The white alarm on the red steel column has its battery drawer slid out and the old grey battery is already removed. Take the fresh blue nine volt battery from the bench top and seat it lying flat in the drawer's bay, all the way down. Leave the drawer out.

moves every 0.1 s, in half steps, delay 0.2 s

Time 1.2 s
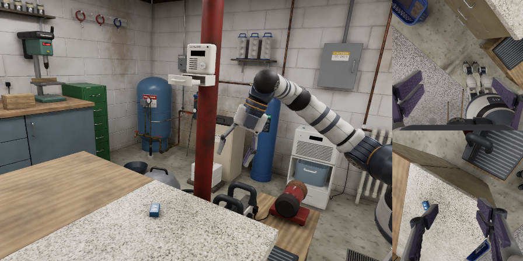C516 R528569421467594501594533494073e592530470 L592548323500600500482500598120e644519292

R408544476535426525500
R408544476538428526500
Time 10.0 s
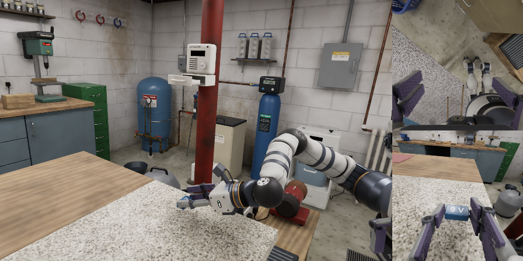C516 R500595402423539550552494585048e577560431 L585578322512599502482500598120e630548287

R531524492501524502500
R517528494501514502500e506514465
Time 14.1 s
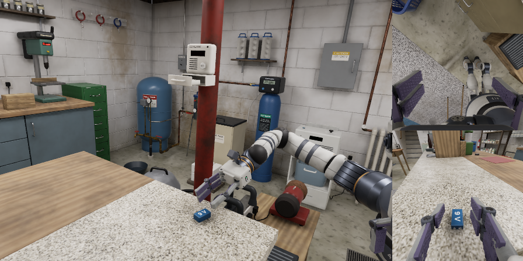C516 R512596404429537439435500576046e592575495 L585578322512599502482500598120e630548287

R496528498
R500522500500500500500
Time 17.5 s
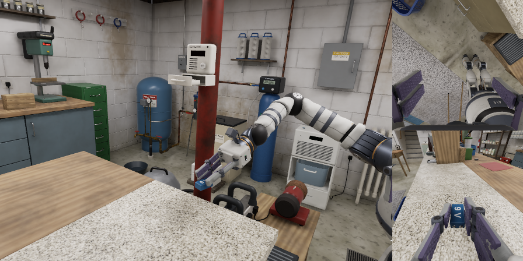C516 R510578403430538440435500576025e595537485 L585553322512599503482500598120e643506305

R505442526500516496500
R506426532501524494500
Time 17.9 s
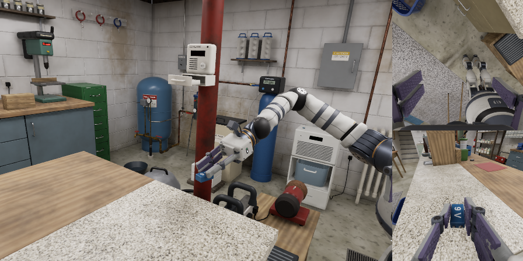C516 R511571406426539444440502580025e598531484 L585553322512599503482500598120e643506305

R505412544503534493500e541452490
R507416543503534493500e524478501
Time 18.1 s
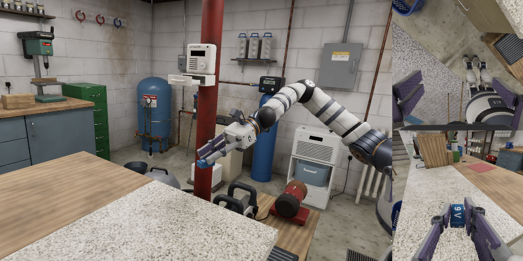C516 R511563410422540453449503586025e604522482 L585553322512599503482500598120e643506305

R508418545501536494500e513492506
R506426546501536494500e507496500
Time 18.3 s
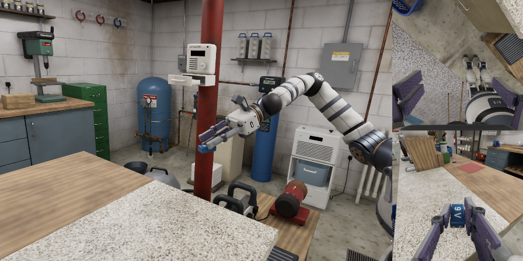C516 R512554415418543463460503592025e608517481 L585553322512599503482500598120e643506305

R505426544502536496500e502494492
R507430543503536498500e497492485
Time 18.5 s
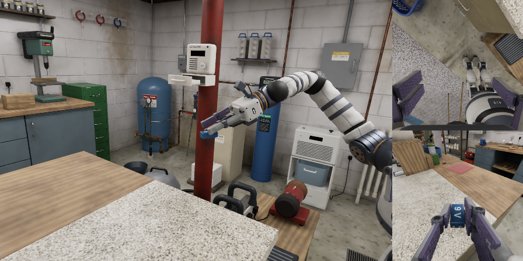C516 R513545420415545474472503596025e610516482 L585553322512599503482500598120e643506305

R507434543504536500500e495490482 L500496500500500500500
R507440543504536500500e490492478 L500500500
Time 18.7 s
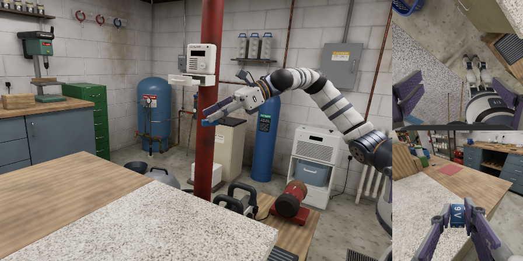C516 R513537425413547485485503599025e610515481 L585553322512599503482500598120e643507305

R505440544506536501500e487496475
R505444549505536504500e485498476
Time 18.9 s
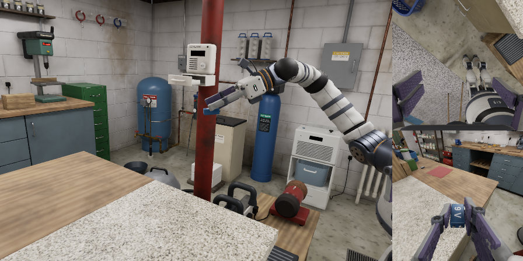C516 R514530429412548497498502600025e610514480 L585553322512599503482500598120e643506305

R505444556504536507500e486498478
R502444563504536507500e489498479
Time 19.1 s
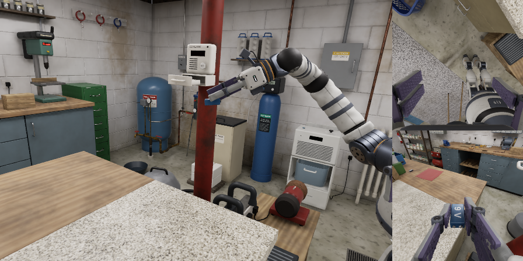C516 R515524434413548509510500599025e609514477 L585553322512599502482500598120e643506305

R501448571505536508500e493496481
R497448580505536511500e500492486
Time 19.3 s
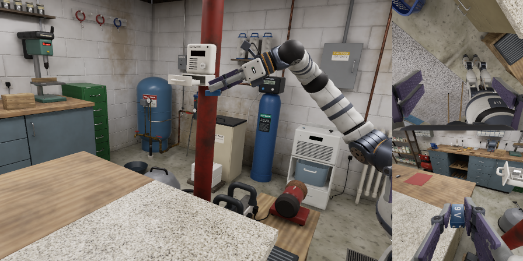C516 R515518440414546521523499597025e607514475 L585553322512599502482500598120e643506305

R496456583502532511500e505492492
R495468581501526509500e503498501
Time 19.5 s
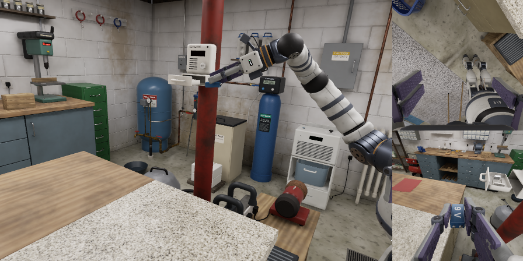C516 R515513447416544533535498593025e607514473 L585553322512599502482500598120e643506305

R495478570502520506500e500502504
R495486555500514504500
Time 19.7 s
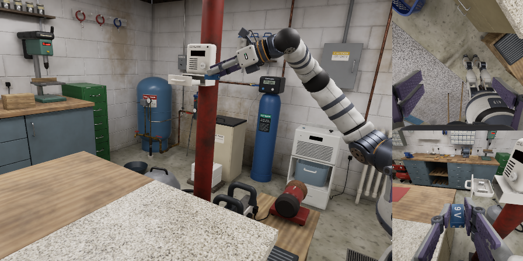C516 R515508456419540543546499589025e607513473 L585553322512599502482500598120e643506305

R497494533501508502500
R498498516
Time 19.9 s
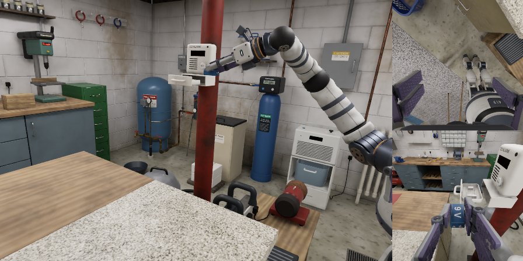C516 R514505464422539549553500585025e607513473 L585553322512599503482500598120e643506305

hold
hold
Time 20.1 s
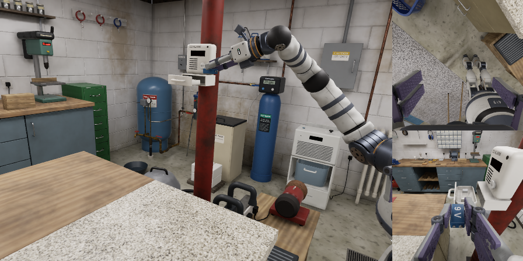C516 R514505467423538551555500583025e607513474 L585553322512599503482500598120e643506305

hold
R491500513
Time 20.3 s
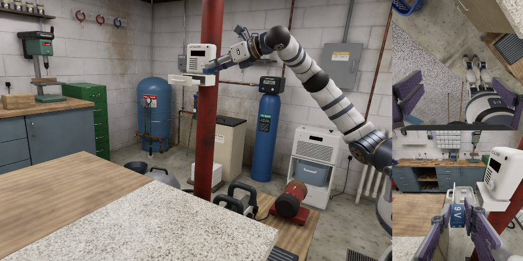C516 R514505468423538552556500583025e607513474 L585553322512599503482500598120e643506305

R481502529498500501500
R471506540
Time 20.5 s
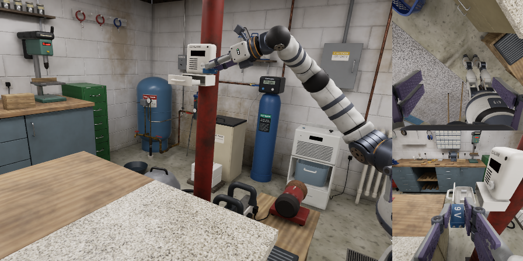C516 R514504469423538552556500583025e607513474 L585553322512599503482500598120e643506305

R465504546
R462504548
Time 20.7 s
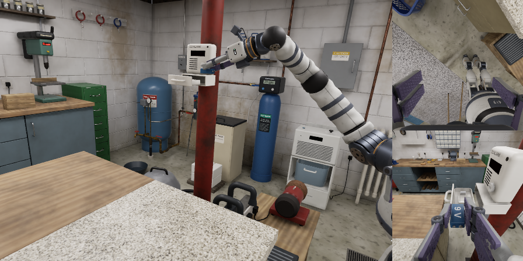C516 R511505472423538551556501583025e606514474 L585553322512599503482500598120e643506305

R458506549
R455508545500500500500
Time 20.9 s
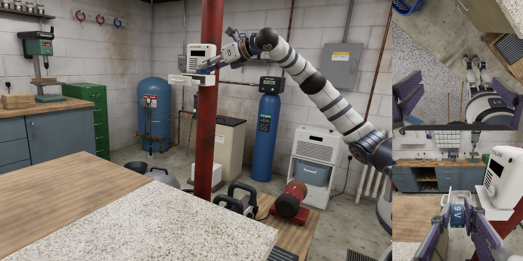C516 R507506478423539551556501583025e605515474 L585553322512599502482500598120e643506305

R456508538
R460508530500500500500
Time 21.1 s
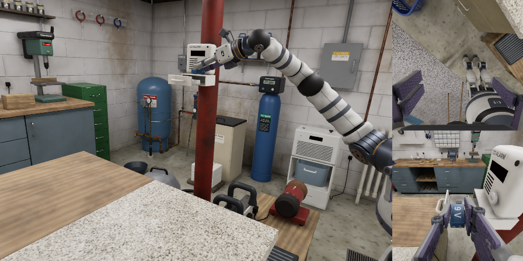C516 R502506483423539551556501583025e603517473 L585553322512599502482500598120e643506305

R467510523
R476512515
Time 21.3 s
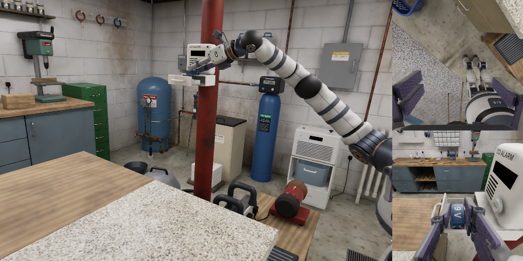C516 R498508487424540551556501583025e600518470 L585553322512599502482500598120e643506305

R484510508
R492506505
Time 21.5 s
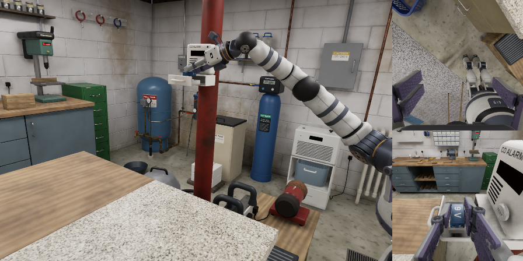C516 R494509489424540551556501583025e596520466 L585553322512599502482500598120e643506305

hold
hold
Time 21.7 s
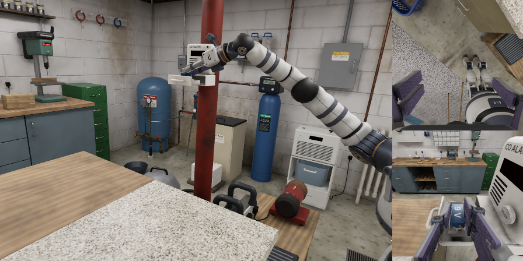C516 R493510490424540551556501583025e595521465 L585553322512599502482500598120e643506305

hold
R497508499499500498500
R497514499498500497500
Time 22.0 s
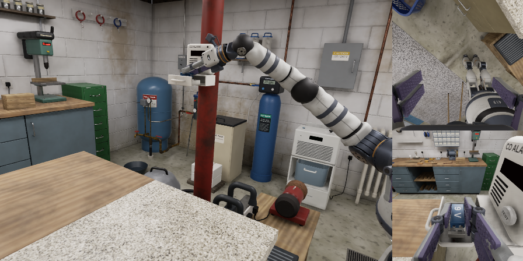C516 R493510490424539551556501583025e595522465 L585553322512599502482500598120e643506305

R496512500
R495508503
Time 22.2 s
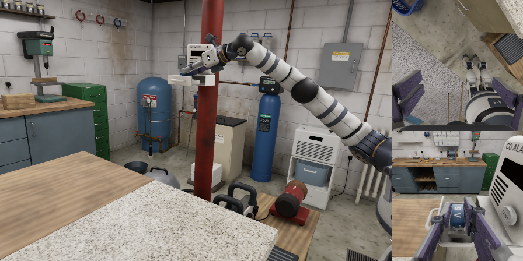C516 R493511490424540551556501583025e595522465 L585553322512599503482500598120e643506305

R495506503
R493504504
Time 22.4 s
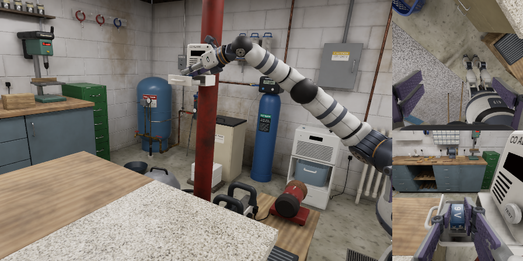C516 R492512490424541551556501583025e594522464 L585553322512599503482500598120e643506305

R495506503502500503500
R498510501504500507500
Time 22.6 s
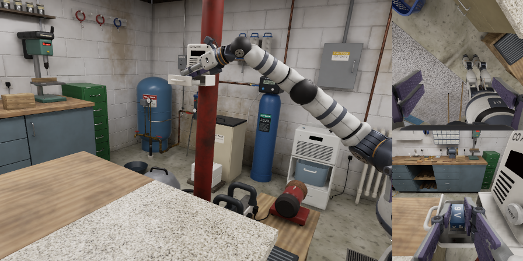C516 R492513491424541551556501583025e594523464 L585553322512599503482500598120e643506305

R502514499
R500514500e505508523
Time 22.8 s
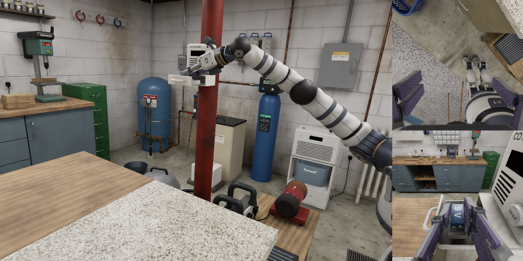C516 R491513491424540551556501583025e594523465 L585553322512599503482500598120e643506305

R500506500
hold
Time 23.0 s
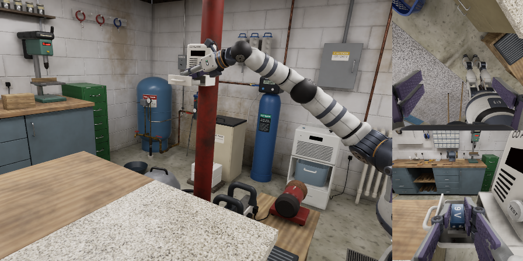C516 R492514491423538552556500583025e596523469 L585553322512599503482500598120e643506305

R498504501500500500500
hold
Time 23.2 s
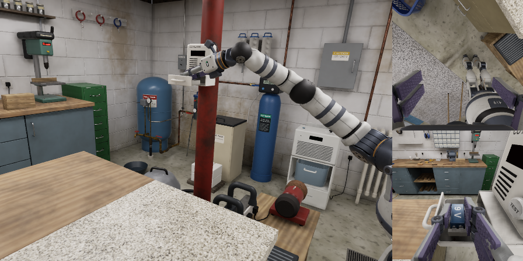C516 R492515490423538551556501583025e596523471 L585553322512599503482500598120e643506305

R498504501500500500510
R498504501498500501506
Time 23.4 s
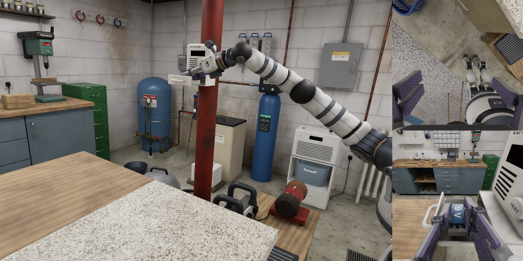C516 R492515490423537552556500583025e596523471 L585553322512599503482500598120e643506305

R498502501
R498498501
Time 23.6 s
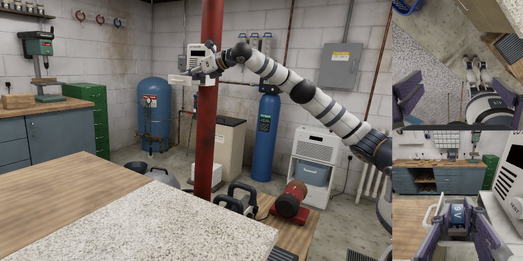C516 R492515490423537552556500583025e596523471 L585553322512599503482500598120e643506305

R498490501
R498482501501502502500
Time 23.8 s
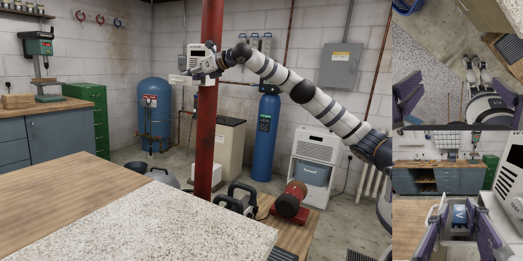C516 R492515490423537551556501583035e596523471 L585553322512599503482500598120e643506305

R502476499
R503478501
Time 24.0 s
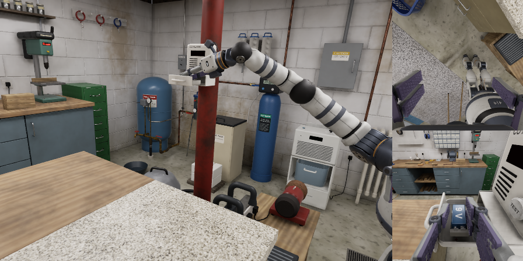C516 R491514491423537551556501583031e595523470 L585553322512599502482500598120e643506305

R501480502
R500488500
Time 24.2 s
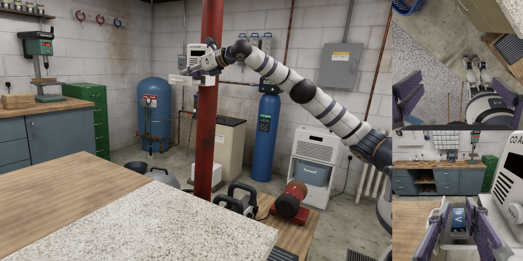C516 R492512490423537552556501583031e595523468 L585553322512599502482500598120e643506305

R499496498
hold
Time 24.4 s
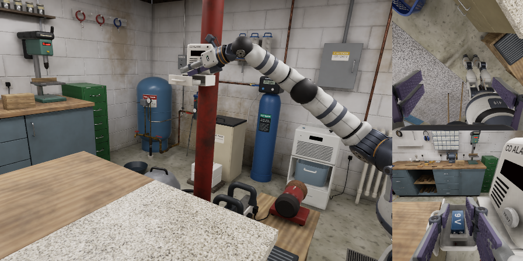C516 R492509491423537552556501583031e595522465 L585553322512599502482500598120e643506305

hold
R494500494504502502482
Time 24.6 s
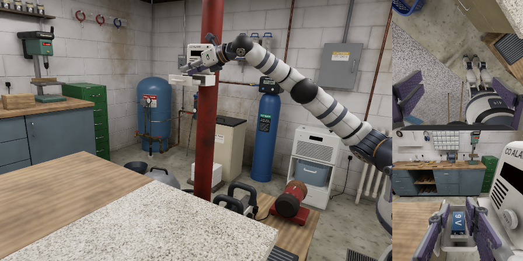C516 R492509491423537552556501583031e594522464 L585553322512599502482500598120e643506305

R491500489505502504500
R490502488
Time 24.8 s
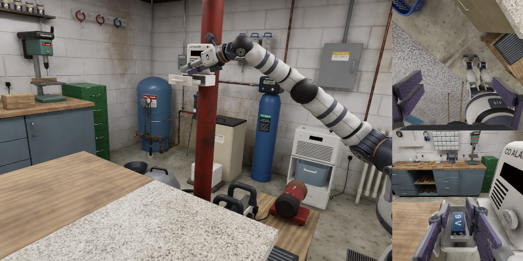C516 R492509491423536552557501582031e594522464 L585553322512599502482500598120e643506305

R492502491502500503500
R495508496
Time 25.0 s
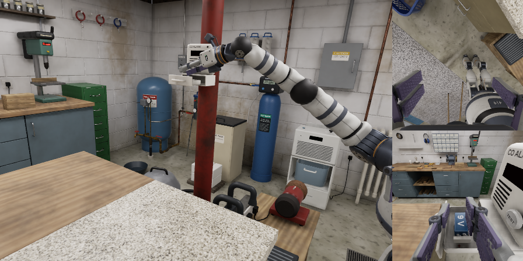C516 R491509489423534554557500582031e594522463 L585553322512599502482500598120e643506305

R498516501500500500500
R501514502
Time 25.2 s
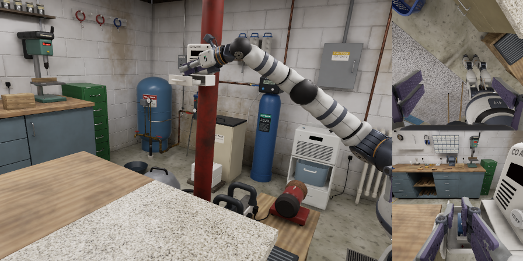C516 R490509488422533554557500582013e593523463 L585553322512599503482500598120e643506305

R500508500
R500506500
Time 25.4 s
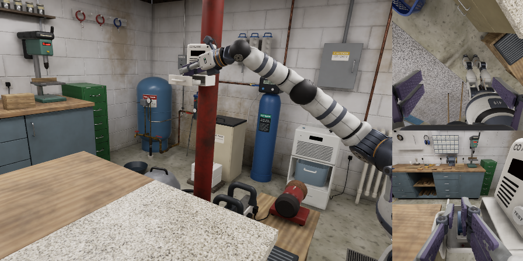C516 R490511488422533554557500582013e594523465 L585553322512599503482500598120e643506305

hold
R500508500
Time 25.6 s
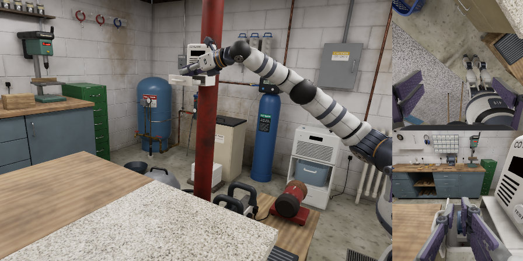C516 R490512488422533554557500582013e594523466 L585553322512599503482500598120e643506305

R500510500
hold
